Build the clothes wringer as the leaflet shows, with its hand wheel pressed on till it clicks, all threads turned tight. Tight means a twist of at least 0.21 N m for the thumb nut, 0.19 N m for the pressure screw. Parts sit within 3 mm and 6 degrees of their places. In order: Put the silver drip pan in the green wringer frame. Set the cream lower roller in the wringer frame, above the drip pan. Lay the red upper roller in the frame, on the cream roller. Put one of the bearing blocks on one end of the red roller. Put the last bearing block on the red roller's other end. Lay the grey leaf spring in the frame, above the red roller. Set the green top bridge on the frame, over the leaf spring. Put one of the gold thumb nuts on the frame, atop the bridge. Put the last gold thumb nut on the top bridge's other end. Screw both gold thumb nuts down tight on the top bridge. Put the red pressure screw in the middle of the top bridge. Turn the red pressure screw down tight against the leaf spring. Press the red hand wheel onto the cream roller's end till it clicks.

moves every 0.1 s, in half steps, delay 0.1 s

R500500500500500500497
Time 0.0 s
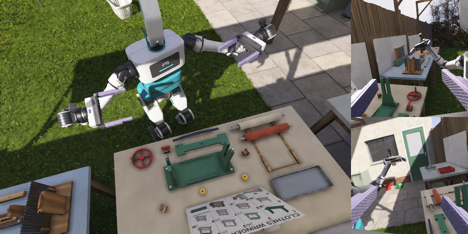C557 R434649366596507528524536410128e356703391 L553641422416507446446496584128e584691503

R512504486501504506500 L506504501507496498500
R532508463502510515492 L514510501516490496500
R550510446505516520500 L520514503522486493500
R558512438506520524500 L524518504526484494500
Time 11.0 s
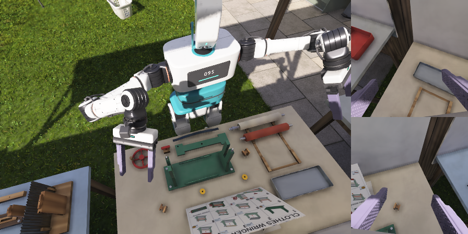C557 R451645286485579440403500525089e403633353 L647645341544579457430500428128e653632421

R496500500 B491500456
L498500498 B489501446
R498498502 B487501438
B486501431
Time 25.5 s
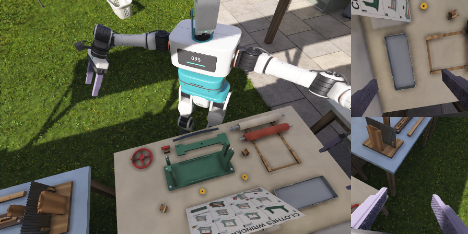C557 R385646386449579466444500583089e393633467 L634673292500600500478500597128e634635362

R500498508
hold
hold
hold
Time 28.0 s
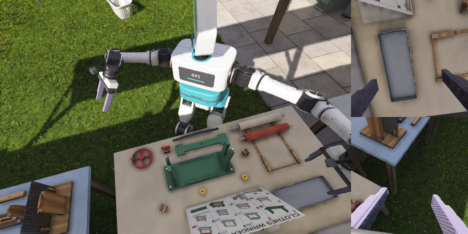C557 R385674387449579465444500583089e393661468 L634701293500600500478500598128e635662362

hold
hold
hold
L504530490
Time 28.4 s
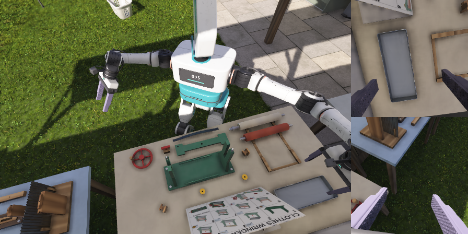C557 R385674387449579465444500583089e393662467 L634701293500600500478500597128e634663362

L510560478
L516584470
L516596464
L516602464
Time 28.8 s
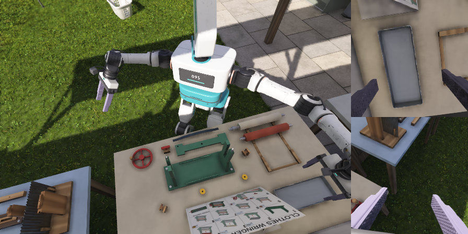C557 R385674387449579465444500583089e393662467 L637718287500600501478499598128e632667359

L516600468
L510586478
L506566490498500498500
L502536496
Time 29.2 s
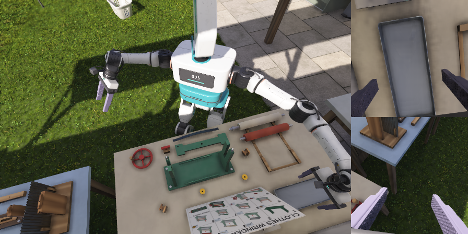C557 R385674387449579465444500583089e393662467 L639737282501600500478500598128e629672356

hold
L500500500
hold
hold
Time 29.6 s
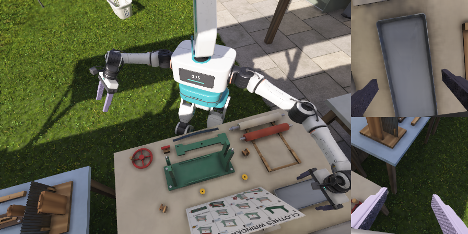C557 R385674387449579465444500583089e393662467 L639738282501600500478500598128e629673356

hold
L486518498
L474536494500498500500
L474546494
L484550496
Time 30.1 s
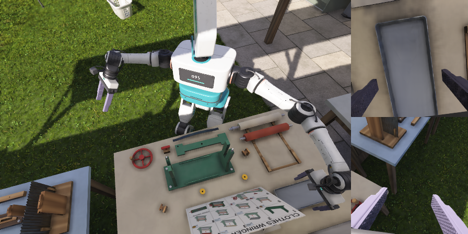C557 R385674387449579465444500583089e393662467 L637742281501600500477500597128e628674356

L492548498
L498540498
L500522500
hold
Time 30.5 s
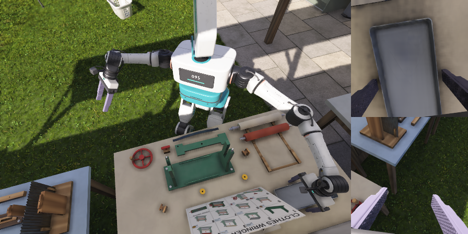C557 R385674387449579465444500583089e393662467 L634752281501600500477500597128e627678355

hold
L500500500500500502460
L500500500500500502460
L500500500500500500460
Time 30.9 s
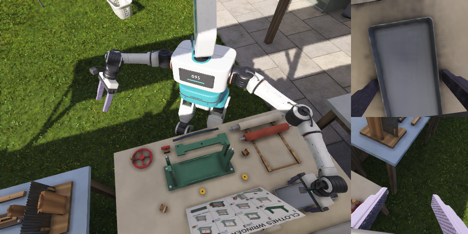C557 R385674387449579465444500583089e393662467 L635753281500600500477500597128e627678355

L500500500500500500460
L500500500500500500490
L500500500500500500490
L500500500500500500490
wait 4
L500500500500500500519
hold
hold
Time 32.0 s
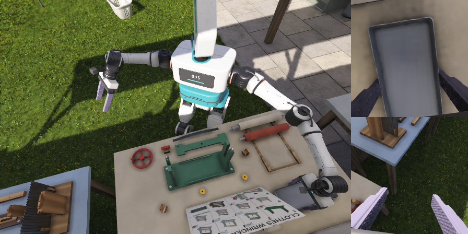C557 R385674387449579465444500583089e393662467 L634753281500600500477500597109e627678355

hold
hold
hold
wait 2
L514500504
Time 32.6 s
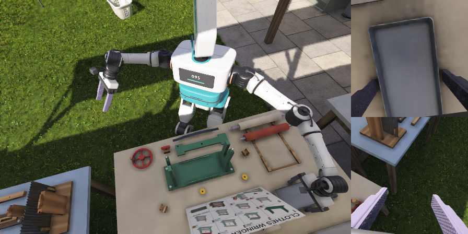C557 R385674387449579465444500583089e393662467 L634753281500600500477500597128e627678355

L530500506
L536500508
L530500508
L516500504
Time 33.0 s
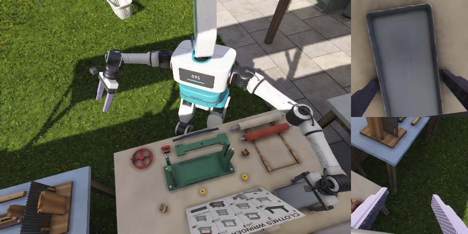C557 R385674387449579465444500583089e393662467 L640753282500600500477500597128e628678356

hold
L500500500
L500500500500500498460
L500500500500500500460
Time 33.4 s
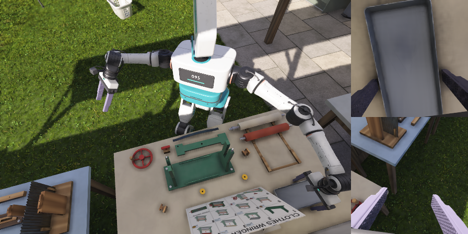C557 R385674387449579465444500583089e393662467 L642753282500600500477500597128e628678356

L500500500500500500460
L500500500500500500460
L500500500500500500490
L500500500500500500490
L500500500500500500490
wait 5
L500470500
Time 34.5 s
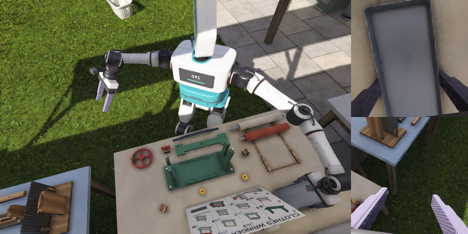C557 R385674387449579465444500583089e393662467 L642753282500600500477500597109e628678356

L500438500
L500410500
L498394500
L496388502
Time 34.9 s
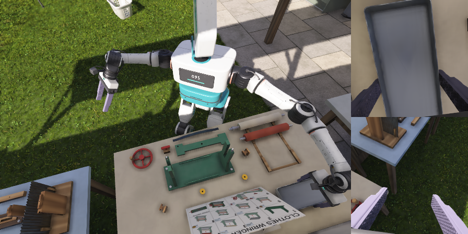C557 R385674387449579465444500583089e393662467 L642738282500600500477500597109e629672357

L492390502
L486392504
L480392506
L474394506
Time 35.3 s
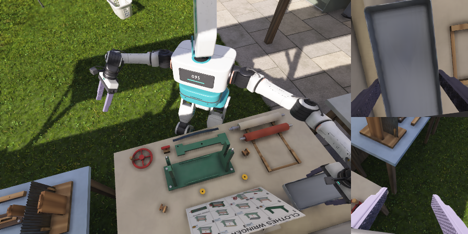C557 R385674387449579465444500583089e393662467 L640714283500600500477500597109e627664355

L470398508
L464406510
L460414512e482450500
L454420512e482438506
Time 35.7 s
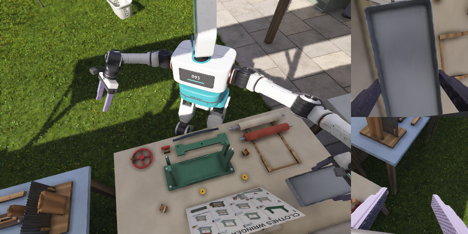C557 R385674387449579465444500583089e393662467 L633693285500600500477500597109e622654353

L448420514e480432512
L438422518e480432516
L428426522e480434520
L420434524e480440520
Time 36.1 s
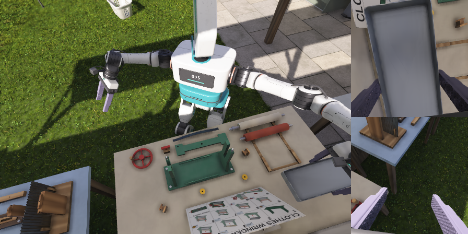C557 R385674387449579465444500583089e393662467 L620676288500600500477500597109e618639357

L414442526e480448518
L406454526e478460514
L402466528e480470510
L398476528e480476508
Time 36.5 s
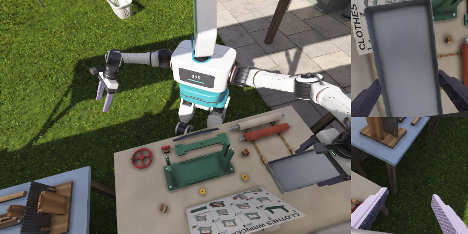C557 R385674387449579465444500583089e393662467 L601664294501600500477500597109e613630360

L396484530
L394494530
L394502528
L394506528
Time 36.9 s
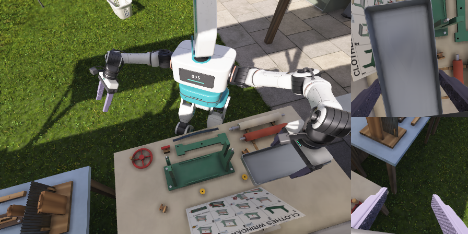C557 R385674387449579465444500583089e393662467 L578662300501600500477500597109e609626360

L396508530
L394508530e460482496
L394508528e452482496
L394506528e446484494
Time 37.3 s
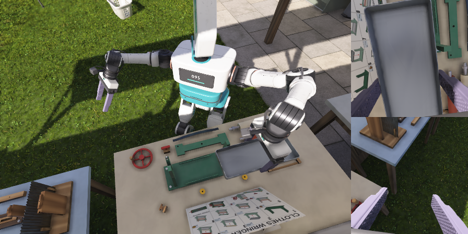C557 R385674387449579465444500583089e393662467 L555664307501600500477500597109e600623359

L396506528e442488494
L396508530e438490496
L396508530e432492496
L396510528e430494498
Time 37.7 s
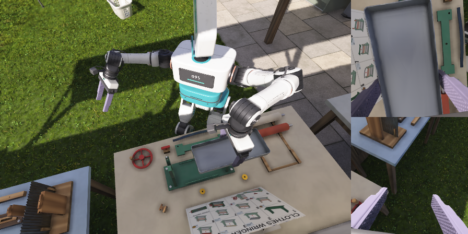C557 R385674387449579465444500583089e393662467 L532666313501600500477500597109e586620358

L396514528e428498500
L414526524e442504498
L448540514e474508494
L478540506e498510492
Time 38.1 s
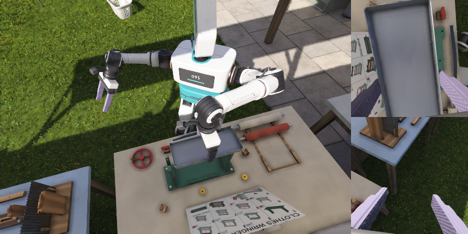C557 R385674387449579465444500583089e393662467 L512670319501600500477500597109e573621357

L496522502e504506496
hold
hold
hold
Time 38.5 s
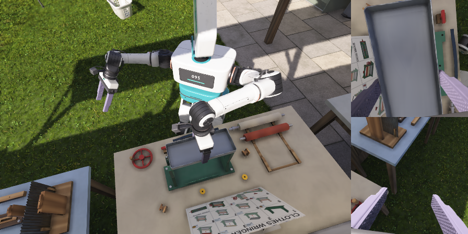C557 R385674387449579465444500583089e393662467 L510675319500600500477500597109e574622356

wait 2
R500494500e500492500 L500492500e500492500
R500480500e500480500 L500480500e500480500
R500466500e500466500 L500464500e500466500
R500456500e500458500 L500454500e498458502
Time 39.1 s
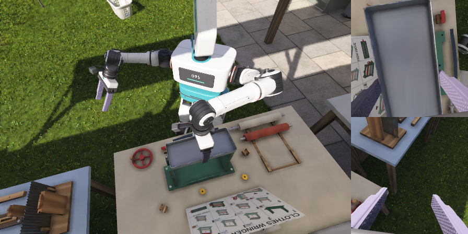C557 R385671387449579465444500583089e393658467 L510672319500600500477500597109e574618356

R500450500e500454496 L500448500e498456502
R500452502e500456496 L500450500e498456502
R500454500e500456498 L500452500e500456502
R500458500e500458500 L500456500e500458500
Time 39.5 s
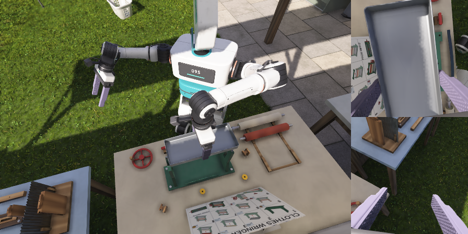C557 R385661387449579465444500583089e393648467 L510661319500600500477500597109e573608357

R500458500e500458500 L500458500e500458500
R500460500e500458502 L500458500e500458500
R500458500e500458502 L500458500e500458500
R500460502e500460502 L500458500e502458500
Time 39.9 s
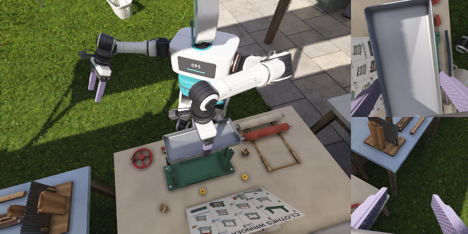C557 R385651387449579465444500583089e393639467 L510652319500600500477500597109e573599357

R500464502e500460504 L500464500e502458500
R500474500e500466506 L500474500e504464498
L500486502
R500498500
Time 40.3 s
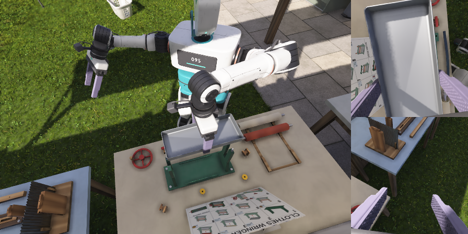C557 R385644387449579465444500583089e393632468 L510645319500600500477500597109e574592356

hold
hold
hold
L500530500
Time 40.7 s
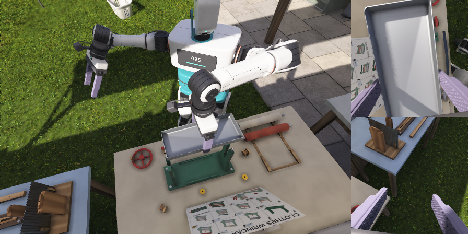C557 R385645387449579465444500583089e393632468 L510645319500600500477500597109e574592356

L500564500
L500592498
L500602498
L500608500e512528478
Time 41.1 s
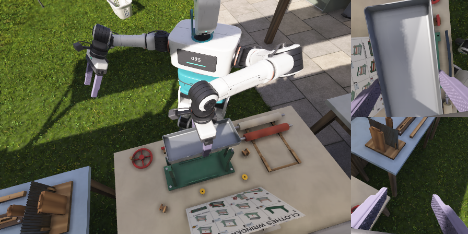C557 R385645387449579465444500583089e393632467 L510660319500600500477500597109e577597352

L500606500e508528480
L498590500e502526484
L500568500
L500534500
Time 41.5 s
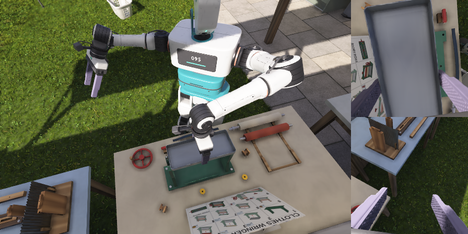C557 R385645387449579465444500583089e393632468 L510680319500600500477500597109e578602349

hold
hold
hold
hold
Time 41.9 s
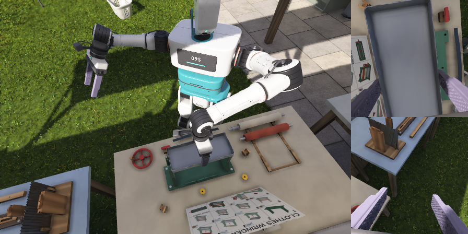C557 R385645387449579465444500583089e393632468 L510685319500600500477500597109e578604348

hold
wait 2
L500514502
L500530502
L500534500
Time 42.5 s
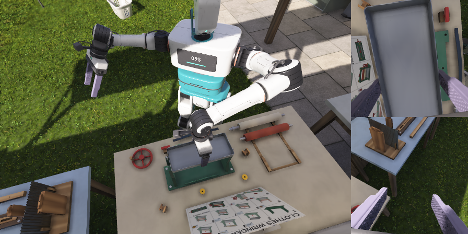C557 R385644387449579465444500583089e393632468 L510687319500600500477500597109e578604348

L500526500
L500520502
L500514500
L500508500
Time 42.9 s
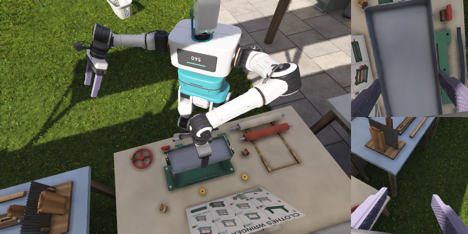C557 R385644387449579465444500583089e393632468 L510693319500600500477500597109e577606346

hold
hold
hold
L500528500
L500560500e502540482
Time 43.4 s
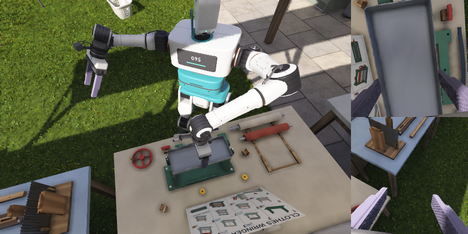C557 R385644387449579465444500583089e393632468 L510694319500600500477500597109e577608346

L500584500
L500592498
L500596500
L498596500e492558484
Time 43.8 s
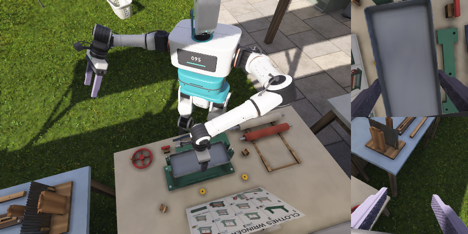C557 R385644387449579465444500583089e393632468 L510713319500600500477500597109e575619341

L500596500e492566484
L500596500e484562488
L498596500e482552494
L498592500e484556496
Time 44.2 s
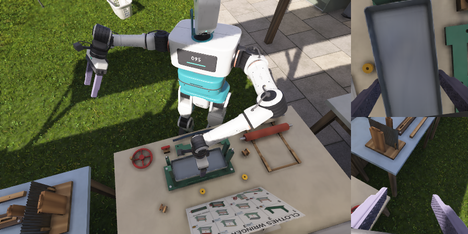C557 R385644387449579465444500583089e393632468 L510732319500600500477500597109e573630339

L500576500e492562496
L500554500
L500528498
hold
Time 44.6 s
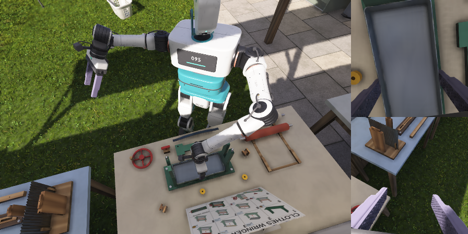C557 R385644387449579465444500583089e393632467 L510750319500600500477500597109e570643338

hold
hold
L500498500500498500516
hold
hold
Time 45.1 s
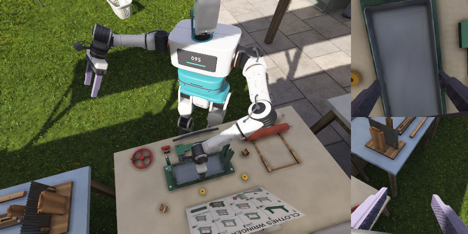C557 R385644387449579465444500583089e393632468 L510750319500600500476500597110e570642338

hold
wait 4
L500502500
hold
L500502500
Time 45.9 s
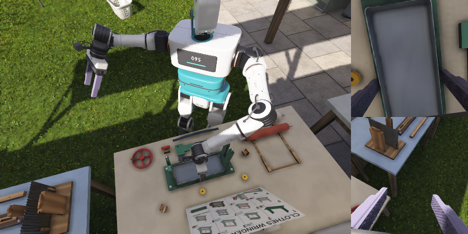C557 R385644387449579465444500583089e393632468 L510750319500600500476500597125e570642338

hold
hold
L500474500
L502448500498504502488
L512426496496514504500
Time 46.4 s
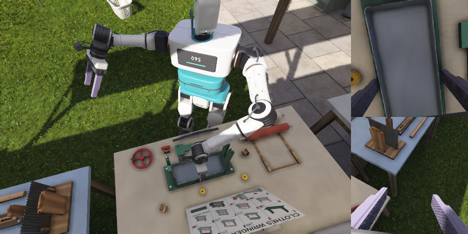C557 R385645387449579465444500583089e393632468 L510746318500600500476500597125e572639338

L522414490494526506476
L534410482492530508500
L544412480492532508475
L550414478492532508500
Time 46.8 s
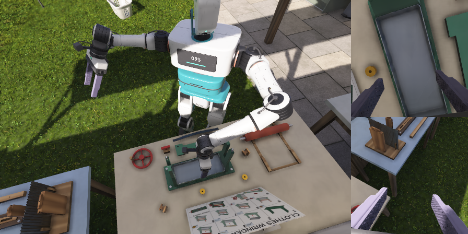C557 R385645387449579465444500583089e393632468 L516728316494600494495505600091e588628340

L550416478490532506488
L548416478490532506500e576468526
L550414478490530506488e572472530
L550416478490530504500
